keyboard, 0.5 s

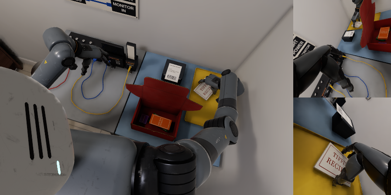R 400 928 509, 16 97 19, -66 -4 75, 61, tips 15 -6 123, 28 99 125, 6 44 66, -13 41 58. L -200 678 460, -7 100 -5, -82 -9 -57, 96, tips 17 13 122, 29 -106 123, 6 -107 125, -18 -107 121. Base. Camera 950, 4 91 42, 100 -4 0

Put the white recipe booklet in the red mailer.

R> d7 r29 s13 i3 e8 l2 x15 middle 0 1 -1
